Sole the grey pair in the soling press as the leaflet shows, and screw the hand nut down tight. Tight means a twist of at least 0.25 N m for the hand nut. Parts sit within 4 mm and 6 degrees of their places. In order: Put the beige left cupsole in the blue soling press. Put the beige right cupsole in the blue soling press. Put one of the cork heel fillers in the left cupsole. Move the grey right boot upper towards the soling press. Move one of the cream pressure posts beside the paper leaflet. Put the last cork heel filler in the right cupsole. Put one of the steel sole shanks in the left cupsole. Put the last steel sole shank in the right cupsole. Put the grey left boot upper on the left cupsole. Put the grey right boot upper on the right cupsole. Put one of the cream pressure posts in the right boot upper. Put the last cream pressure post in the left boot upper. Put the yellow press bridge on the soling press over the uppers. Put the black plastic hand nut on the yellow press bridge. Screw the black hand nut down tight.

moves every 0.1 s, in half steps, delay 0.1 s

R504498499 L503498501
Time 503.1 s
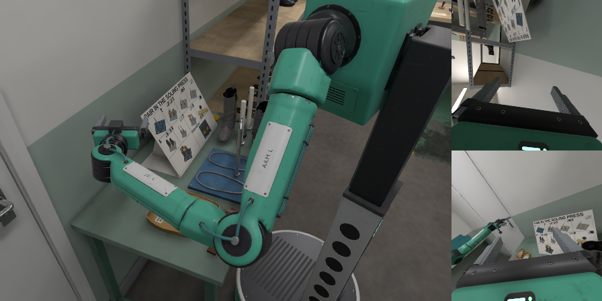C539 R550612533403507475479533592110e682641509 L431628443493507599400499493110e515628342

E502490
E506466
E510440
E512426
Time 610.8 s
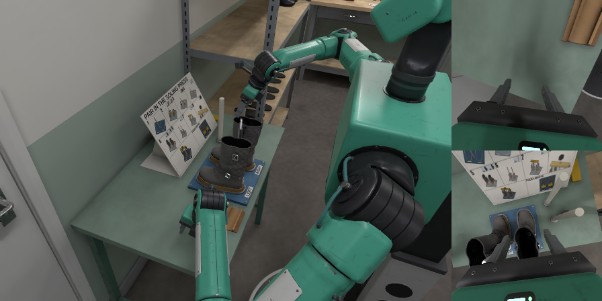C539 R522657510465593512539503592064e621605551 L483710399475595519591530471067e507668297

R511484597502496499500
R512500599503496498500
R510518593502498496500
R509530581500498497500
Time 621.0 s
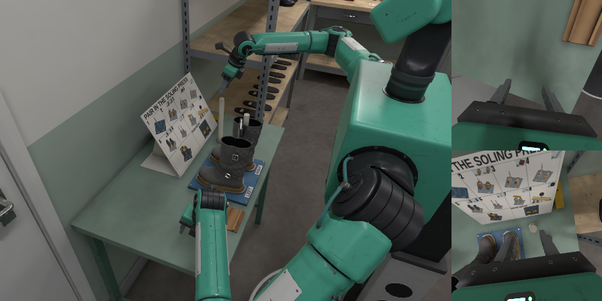C539 R504655544467593512536501593054e614604551 L483710399475595519591530471067e507668297

R494534512e492510499
R501516502
hold
hold
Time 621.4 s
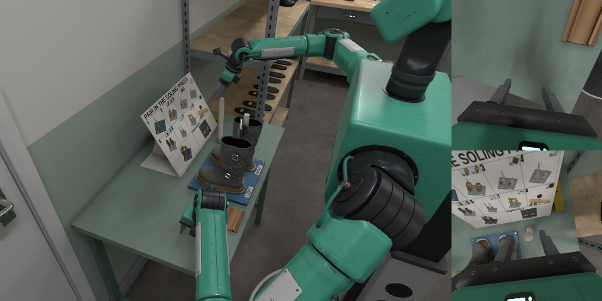C539 R502661547466593512536500593054e613606551 L483710399475595519591530471067e507668297

hold
R502512499
R503528500501498502500
R503538500
R502536499
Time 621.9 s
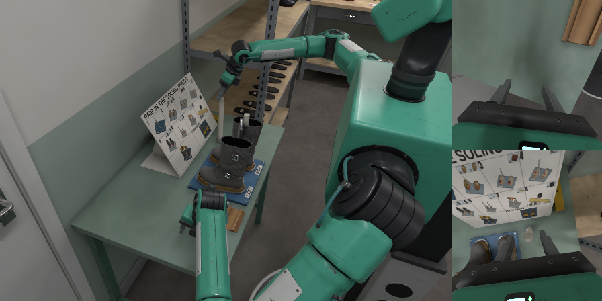C539 R502665548466593513535500594054e613607551 L483710399475595519591530471067e507668297

R500530497
R500520497
R502510496
R503502498
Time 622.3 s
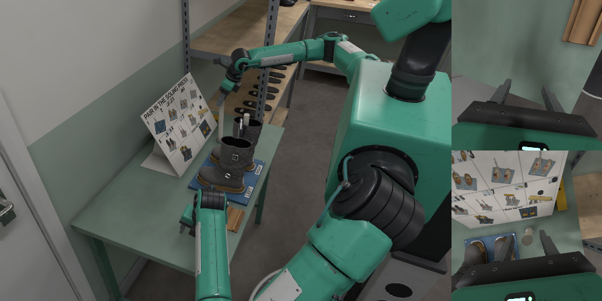C539 R502672548465593513535500594054e613609551 L483710399475595519591530471067e507668297

hold
R502498499500500500460
R500498497500500500460
R500496497500500500460
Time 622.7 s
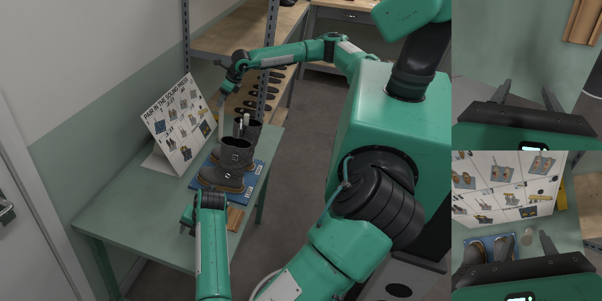C539 R503672548465593513535500594042e613609551 L483710399475595519591530471067e507668297

R502496496500500500479
R502494496
R500484497
R500470497
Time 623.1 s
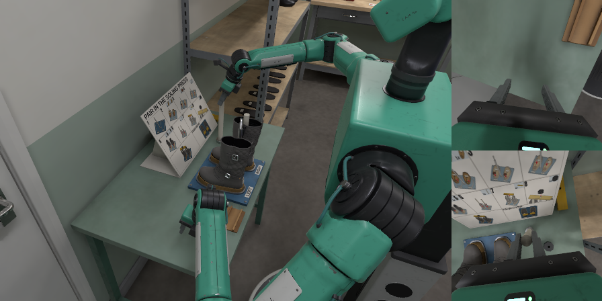C539 R503672548465593513535500594021e613609551 L483710399475595519591530471067e507668297

R500452497
R502442499
R502458499
hold
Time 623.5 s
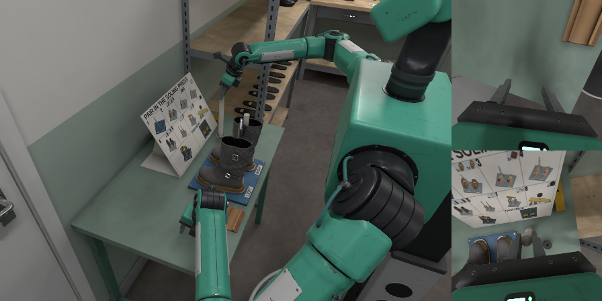C539 R502664548466593512535500594021e614607551 L483710399475595519591530471067e507668297

R500494497
hold
R502492496
R503474488
